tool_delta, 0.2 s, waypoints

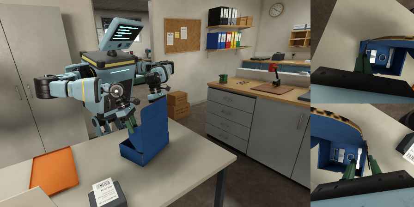R -127 397 714, 30 95 -8, -24 -1 -97, 38. L 15 395 905, 20 97 -17, -66 0 -75, 2. Base. Camera 607, -2 35 94, 100 5 0

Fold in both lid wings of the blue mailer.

R492489501513512469518 L496507502503504487498 B500500500
